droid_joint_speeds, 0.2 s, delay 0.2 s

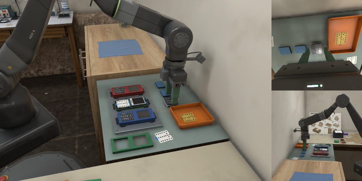R joints 39 48 65 0 67 -6, 483 -429 35, 0 0 -100, -55 -84 0, 50. Torso joints 322. Camera -47 -774 469, 59 59 -55, 70 -71 -1

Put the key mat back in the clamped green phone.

[0.00, 0.01, 0.03, 0.00, -0.04, 0.00, 0.54, 0.000]
